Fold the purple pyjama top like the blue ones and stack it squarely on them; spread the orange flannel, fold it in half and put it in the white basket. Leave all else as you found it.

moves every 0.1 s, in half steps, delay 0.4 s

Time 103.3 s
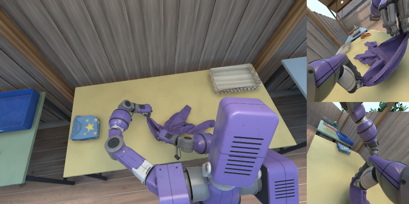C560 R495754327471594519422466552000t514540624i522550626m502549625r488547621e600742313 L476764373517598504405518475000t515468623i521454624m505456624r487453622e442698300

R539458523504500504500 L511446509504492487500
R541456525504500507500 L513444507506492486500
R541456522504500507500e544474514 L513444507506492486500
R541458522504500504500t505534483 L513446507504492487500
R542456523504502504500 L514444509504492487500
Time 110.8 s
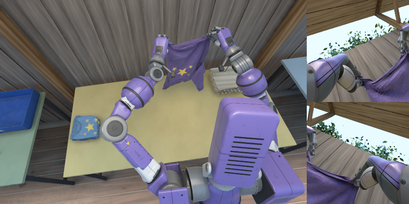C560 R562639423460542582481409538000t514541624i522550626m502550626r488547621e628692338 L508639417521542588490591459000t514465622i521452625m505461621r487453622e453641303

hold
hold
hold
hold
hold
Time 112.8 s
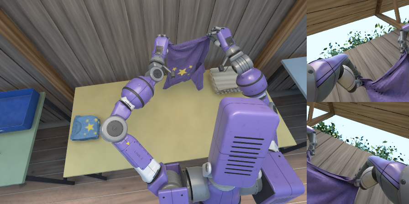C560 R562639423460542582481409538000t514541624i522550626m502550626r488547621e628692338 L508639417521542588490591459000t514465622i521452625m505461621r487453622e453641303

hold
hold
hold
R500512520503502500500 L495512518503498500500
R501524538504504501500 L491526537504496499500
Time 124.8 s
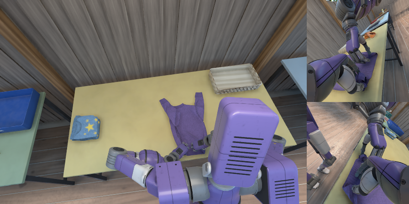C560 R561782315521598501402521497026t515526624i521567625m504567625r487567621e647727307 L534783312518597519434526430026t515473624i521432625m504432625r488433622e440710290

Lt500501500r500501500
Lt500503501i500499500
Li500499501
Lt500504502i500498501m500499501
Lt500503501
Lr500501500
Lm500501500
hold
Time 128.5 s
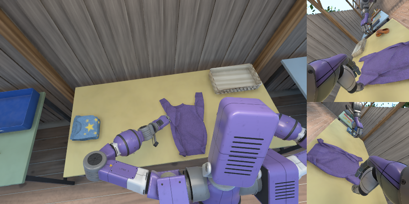C560 R599746356494597523407487533025t515527624i521567625m504567625r487568621e675688287 L501747350508594534422527444026t515473625i521433625m504433625r488432622e428676276

R539480535507510504500 L471480528e499500496
L488494511
hold
R499500499 L499500499
hold
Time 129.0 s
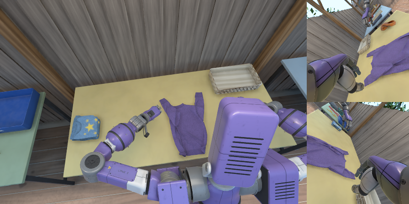C560 R617737372491594533415475546025t515527624i521567625m504567625r487568621e676683284 L488737363501591542421526445026t515473625i521433625m504433625r488432622e428673274

hold
R500502500 L500502500
R500514500e501510501 L501514499e497530497
R500532500e500524503 L501532499497500500500e493566493
R499546499499500501500e501536504 L499548499e493590490
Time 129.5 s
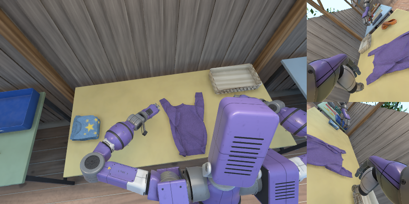C560 R618736374491593534415475547025t515527624i521567625m504567625r487568621e676682283 L486736365501591542420526445026t515473625i521433625m504433625r488432622e428673274

R500550500e501538504 L500550500e495588491
R500554500500500500500e500538506 L500554500e497580494
R500546500e500532503 L499544501e497564494
R500534500e500526503 L499532501e496550496
R500528500e500522503 L501526501e497544497
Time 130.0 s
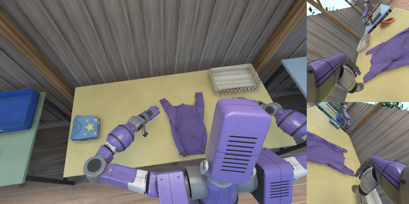C560 R618744374491594534415475547025t515527624i521567625m504567625r487568621e676687284 L486745364501591540420525445026t515473625i521433625m504433625r488432622e427685273

R500528500e500518503 L501526501e497542497
R501528501e500520503 L501528501503500500500e499544496
R499526501e499520501 L500526500e499548496
R499510501503500500500e500512500 Le500540494
R499502499
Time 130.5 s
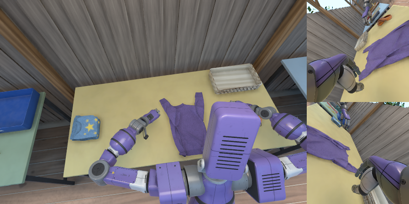C560 R618755374491594534415475547025t515527624i521567625m504567625r487568621e676695285 L486755364501591541420525445026t515473625i521433625m504433625r488432622e426702272

R501496501
hold
hold
L511510531497500503500t500501500i500499500m500499500r500499500
L520520564494502506500t500507500i500493500m500493500r500493500
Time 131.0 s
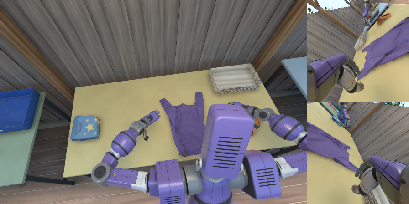C560 R618758374491593535415474547025t515527624i521567625m504567625r487568621e676699285 L486759364501591542420526445026t515473625i521433625m504433625r488432622e426711271

L525524578493504507500t500512500i500487500m500488500r500489500
L524524574494502508500t500517500i500483500m500484500r500488500
L524522571494502508500t500515500i500485500m500486500r500487500
L525522573493502510500i500491500m500491500r500489500
L524522574494504508500
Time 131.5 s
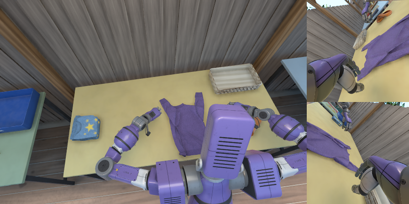C560 R618758374491593535415474547025t515527624i521567625m504567625r487568621e676699285 L489762373499592539419522446033t515477625i521430625m504429625r488429622e428716278

L524524574494504508500e548510576
L524524574494502508500
L523522570494502508500
L519524554496502507500
L513526540497500506500
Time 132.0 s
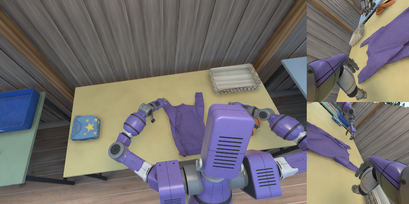C560 R618759374491593535415474547025t515527624i521567625m504567625r487568621e676699285 L495768393493594533416513447066t515494625i521413625m504413625r488412622e439724300

L509526533497498506500
L511526531499500504500
L512526533499500504500
L509526530497500506500
L507522519
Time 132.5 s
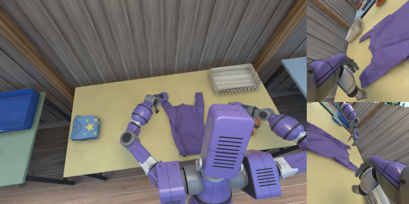C560 R618759374491593535415474547025t515527624i521567625m504567625r487568621e676699285 L500775408488595528415504448067t515494625i521412625m504413625r488412622e453726316

L503518506
L500516500
L499516499
L500516500
L500514500
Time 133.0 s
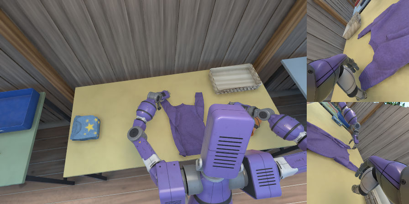C560 R618759374491593535415474547025t515527624i521567625m504567625r487568621e676699285 L503781414484595526415500448067t515494625i521412625m504413625r488412622e463728323

L500508500
hold
hold
L500502500501500496500
L499504499503500492500
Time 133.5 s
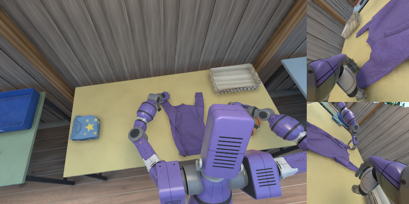C560 R618759374491593535415474547025t515527624i521567625m504567625r487568621e676699285 L503785414484595526415500448067t515494625i521412625m504413625r488412622e464730323

L497502500502500493500
hold
L500502500
Lt500500499
Lt500499499i500503500m500503500r500502500
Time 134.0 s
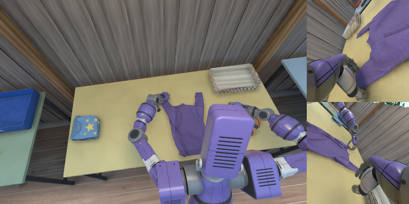C560 R618759374491593535415474547025t515527624i521567625m504567625r487568621e676699285 L503785414488595527415504448066t515494625i521412625m504413625r488412622e463731322

L500502500t501496500i500505500m500505500r500505500
Lt501494500i500505500m500505500
Li500505500m500505500r500505500
Lt501495500i500505500m500505500r500505500
Lt500495500i500505500m500505500r500505500
Lt500495500i500505500m500505500r500505500
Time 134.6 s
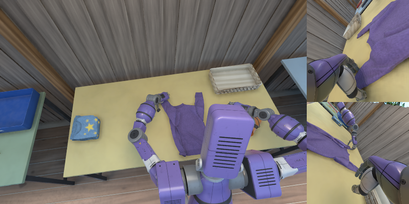C560 R618759374491593535415474547025t515527624i521567625m504567625r487568621e676699285 L502786414488596527415504448063t514493624i521416625m504416625r488415622e463731322

Lt500495500i500505500m500505500r500505500
Lt501495500i500505500m500505500r500505500
Lt501495500i500505500m500505500r500505500
Li500505500m500505500r500505500
Lt501495500i500505500m500505500r500506500
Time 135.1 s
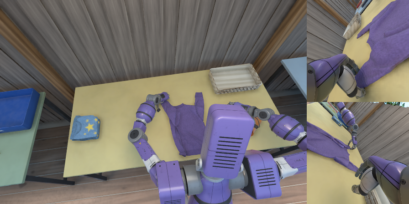C560 R618759374491593535415474547025t515527624i521567625m504567625r487568621e676699285 L502786414488596527415504448049t514487624i521423625m504424625r488422622e463731322

Li500505500m500505500r500506500
Lt501495500i500505500m500505500r500506500
Lt500495500i500505500m500505500r500506500
Lt500495500i500505500m500505500r500506500
Lt500495500i500505500m500505500r500506500
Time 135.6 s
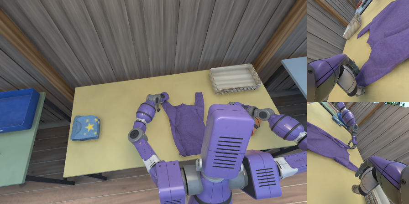C560 R618759374491593535415474547025t515527624i521567625m504567625r487568621e676699285 L502786414488596527415504448036t515482624i521431625m504431625r488430622e463731322

Lt500495500i500505500m500505500r500506500
Lt500495500i500506500m500506500r500506500
Lt500495500i500506500m500506500r500506500
Lt500495500i500507500m500506500r500506500
Lt500495500i500507499m500506499r500506500
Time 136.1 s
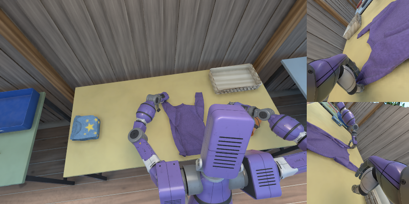C560 R618759374491593535415474547025t515527624i521567625m504567625r487568621e676699285 L503786414488596527415505448023t515476624i521437626m504439626r488439622e463731322

Lt500495500i500508499m500506500r500506499
Lt500495500i500507499m500506500r500506499
Lt500495500i500506499m500505500
Lt500494500i500506498r500502500
Lt500492499
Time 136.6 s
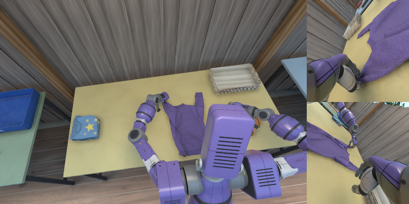C560 R618759374491593535415474547025t515527624i521567625m504567625r487568621e676699285 L503785414489595527415505448007t515469624i521445626m504448625r488448622e463731322

Lt501490497i499505498m500504498
Lt502478492i498512495m501508496
Lt504467485i497519491m502511493
Lt505463483i498522490m502512493
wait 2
Lt505466484i498519490m503511494
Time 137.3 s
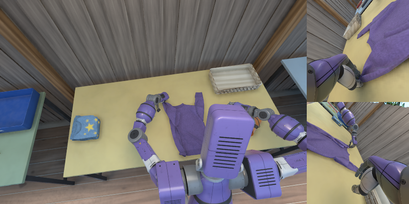C560 R618759374491593535415474547025t515527624i521567625m504567625r487568621e676699285 L503786414488596527415505448001t514466625i521450625m503451627r488453621e463731322

Lt505464483i498520490
Lt505463482i498521489m503512493
hold
hold
hold
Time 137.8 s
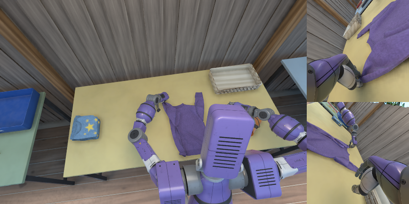C560 R618759374491593535415474547025t515527624i521567625m504567625r487568621e676699285 L503786414488596527415505448000t514466625i521450625m502452626r488453621e463731322

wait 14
L501486499500498497500
L504472496499496496500
L504462496500494494500t504466485i498520491m502511494
L504462496t503474490i498515493m502509495e484480498
L504464496499496496500t502481493i499512495m501507496
L509464495499494493500t502480493
L523460489499490490500
L540458481499486487500
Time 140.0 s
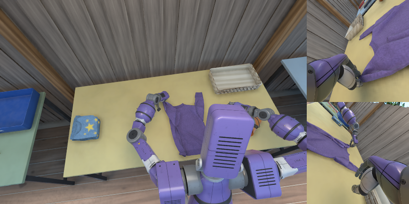C560 R618759374491593535415474547025t515527624i521567625m504567625r487568621e676699285 L503781414490596527416507446000t514465625i521450626m503451626r488453621e461730321

L547458477497484486500
L549458475497484486500t503475491i498512495m502508496
L550458477497484486500t503472489i497513494m502509495
L549458478497484486500t504468487i496515493m501510494
L547456477497484486500t504465485m500512493
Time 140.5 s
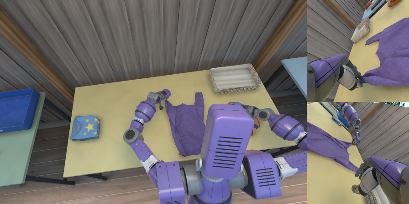C560 R618759374491593535415474547025t515527624i521567625m504567625r487568621e676699285 L508770411495597525421512439000t514467625i522452625m503451626r488453621e457726320

L549458475497484486500t505463483i494517491
L550458477497484486500t506462482i497520490m503512494e504492507
L547460477496486487500
L549458475497484486500m498513493
L549462475499484487500
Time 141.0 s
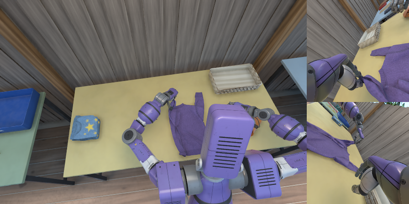C560 R618759374491593535415474547025t515527624i521567625m504567625r487568621e676699285 L522759404504597523434520428000t513466625i522452625m502451626r488453621e456725319

L550482474499482490500t506466485i498519491m503511494
L550504471500480492500t506465483i498520490m501512493
L550516468500478492500t505471488i498516492m502510494
L550518468500478494500
L550518468500478494500t505468486i497518491m499511494
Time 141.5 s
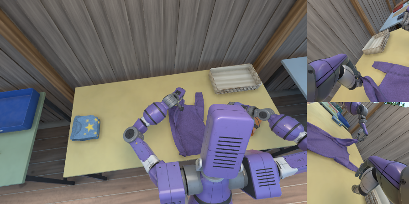C560 R618758374491593535415474547025t515527624i521567625m504567625r487568621e676699285 L536747397513597523450526418000t513465625i521451625m504451627r488453621e460724322

L550516471500478494500t504471488i497516492m497510494
L550518468500478494500t504468486i496518492m497512494e545524512
L550518468502478493500t504469487i497517492m498511494e549524511
L550518468502478493500t504474490i498515493m498510495e554526510
L550516471500478494500t504471488i497516493m499510494
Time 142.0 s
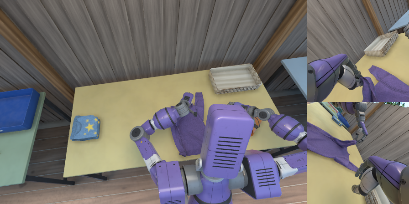C560 R618759374491593535415474547025t515527624i521567625m504567625r487568621e676699285 L549750389515596525468529410000t515465625i522451625m508450627r488453621e467731324

L553518468499478493500t504478493i499513495m501508496
L550518468499478493500t504481493i500512495m502507496
L550518468500480494500
L549516470500480494500
L537522475499484496500
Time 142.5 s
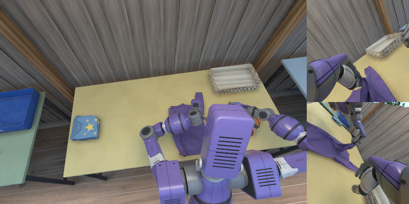C560 R618759374491593535415474547025t515527624i521567625m504567625r487568621e676699285 L562755381515594529489531405000t512465625i519451625m503451626r488453621e481738327

L529528481497488494500t504480494e537516495
L523530483496490496500e527514493
L524530482496490496500e530516491
L524530482494490494500
L523530481494490494500
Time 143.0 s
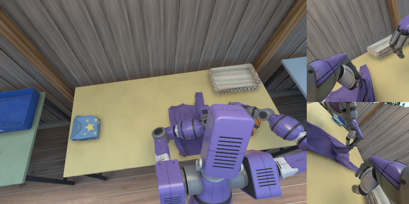C560 R618759374491593535415474547025t515527624i521567625m504567625r487568621e676699285 L575760373515594531508530405000t512465625i520451625m504451626r488453621e497745326

L522530482496490496500e523506495
L523530483497490494500e520494503
L523530483496490493500e520490506
L522528482494492494500e520492506
L512516489497494497500e513494504
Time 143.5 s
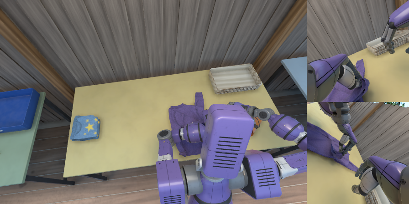C560 R618759374491593535415474547025t515527624i521567625m504567625r487568621e676699285 L581768368517594528519525405000t512465625i520451625m504451627r488453621e505750324

Le506498500
L500500500
hold
hold
L492476500500500506500e497472520
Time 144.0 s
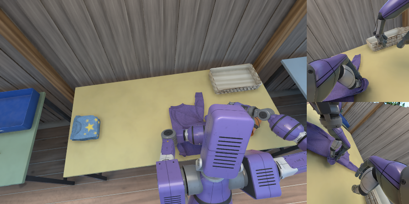C560 R618759374491593535415474547025t515527624i521567625m504567625r487568621e676699285 L587775364519594527528521406000t512465625i520451625m504451627r488453621e510748325

L483454500503500511500e495450532
L479446501504500513500t505479493i500512495e495440535
L477446500503500514500t504481493i500511495e497442531
L477446500501498513500t505477492i500513495m500509496e498438530
L480444500503498511500t504479493i500512495m500508496e497428531
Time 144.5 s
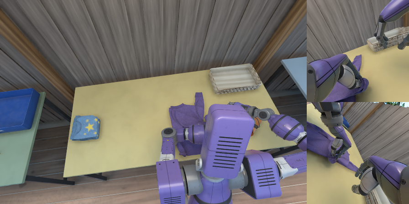C560 R618759374491593535415474547025t515527624i521567625m504567625r487568621e676699285 L585772364517595528528522407000t512465625i520451625m504451627r488453621e510746326

L480444500504500513500t505476491i499514494m501509495e497422528
L477444500503500514500t504479493i498512495m502507496e495416524
L470452501503500511500t503481493i497511495e487420518
L462456504504500507500t503479493i497512495e470420515
L459460503506500506500t503481493i496510495e467424509
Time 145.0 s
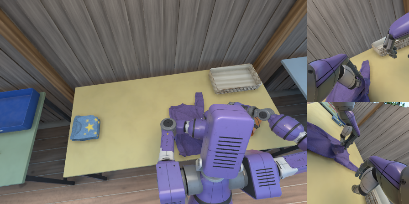C560 R618759374491593535415474547025t515527624i521567625m504567625r487568621e676699285 L579757364506595531525529408000t513464625i523451625m503451627r488453621e508729335

L459458503506500506500t503479493i497512495m500508496e470422504
L459458503504502507500t503481493i496510495e470420498
L459458503504502507500t503480493i498513495e466418494
Re499500501 L459458503504500504500e469416488
L459460503503500506500t503481493i497511495e469416482
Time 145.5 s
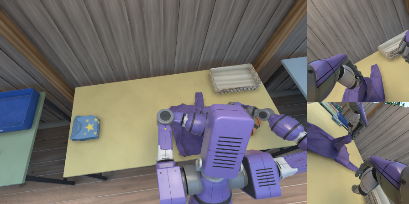C560 R618759374491593535415474547025t515527624i521567625m504567625r487568621e676699285 L569745365498593536522535409000t514464625i522451625m504451627r488453621e503707339

L459458503504502507500m502507496e474416475
L458458502506502506500e468434475
L449468502504502504500i499512495e448462478
L441476505503504503500e434482478
L435480504503506500500e423488472
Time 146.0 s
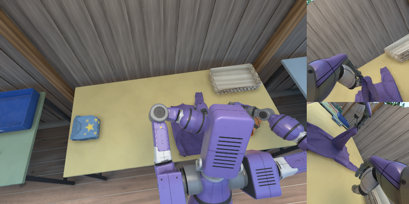C560 R618758374491593535415474547025t515527624i521567625m504567625r487568621e676699285 L558733366493592540519540410000t513464625i522451625m503451626r488453621e494685337

L436480503503506500500t504480493i499513495
L436480503503504500500t503482493i499512495
L436478503503504500500t503478492i498514494m500508495
L435480504503506500500t503481493i497511495m500507496
L433480503504506501500
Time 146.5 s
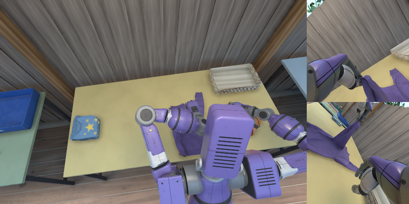C560 R618759374491593535415474547025t515527624i521567625m504567625r487568621e676699285 L543726367493590543515544411000t513464625i521450625m505451627r488453621e479675330

L431490500i494509496
L432500499t503480493i496511495m500508496
L431506497t504477491i497514494m500509495
L439506497t504479492i498514494m501508496
L489506497499498499500t504480493i499513495
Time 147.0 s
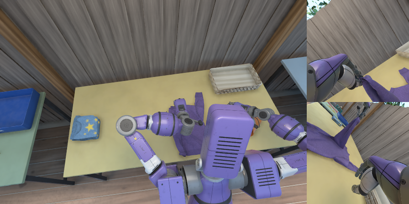C560 R618759374491593535415474547025t515527624i521567625m504567625r487568621e676699285 L525720368495588547510547412000t513464625i523451625m504451626r488453621e458676319

L542508501497496500500t505482494i500512496m502507497e542482543
L572510503496496501500e572472566
L575512500497494500500e582472565
L571512499497494500500t505478492i499513494m500509495e581478558
L571512499497496500500t505475490i499515493e581488552
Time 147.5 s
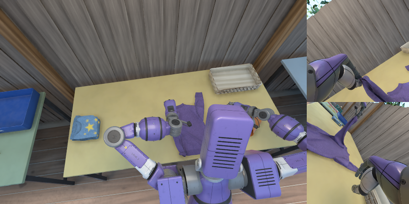C560 R618758374491593535415474547025t515527624i521567625m504567625r487568621e676699285 L516722367495589546511546412000t513464625i522452625m505451627r488453621e448680311

L564518500496496499500t506471488i499517492m501510494e573500544
L557528498496496499500t505479493i498513495m503508496e564508538
L552532497496498499500t504479492e563516534
L554532495496498499500t505476490i497515493m503508495e563516531
L552530497496496499500t505482494i501512495m501507496
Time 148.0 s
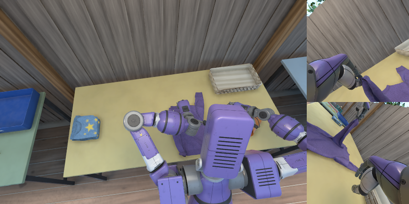C560 R618759374491593535415474547025t515527624i521567625m504567625r487568621e676699285 L535726367492590543515543411000t513463624i524451625m502452626r488453621e469675326

L554534495496496499500
L552532497496498499500
L552532497494498500500t504479492i498513494m500509495
L545536498494496500500t504482494i498512495m500508496e555522514
L540542498494496497500e549526511
